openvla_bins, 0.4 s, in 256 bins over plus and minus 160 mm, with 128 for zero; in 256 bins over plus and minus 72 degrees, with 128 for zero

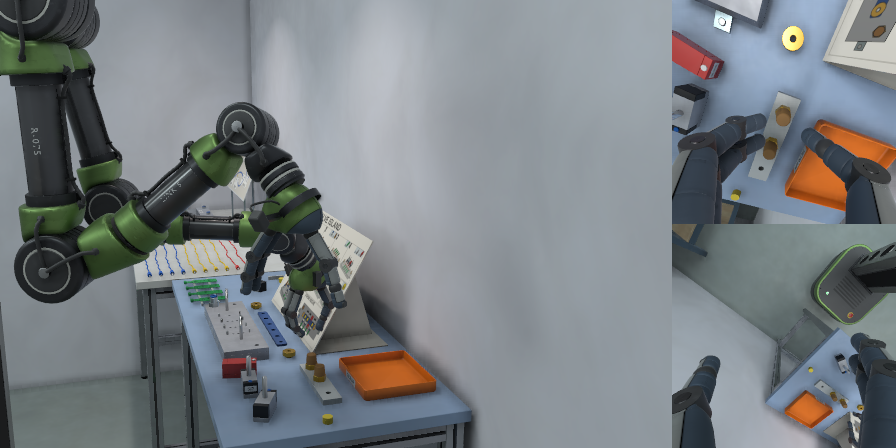R -61 95 1034, 0 98 21, -88 -10 47, 126, tips 0 -75 146, 12 74 147, -12 74 147. L -59 224 1582, 0 98 21, 84 -11 52, 35, tips 0 26 145, 12 -26 146, -12 -26 147. Base. Camera 1453, 0 -98 -21

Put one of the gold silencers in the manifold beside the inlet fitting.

128 128 128 128 128 128 255 128 128 128 128 128 128 128 128 128 130 139 127 128 131 129 72 128 128 128 128 128 128 128 128 128 128 128 128
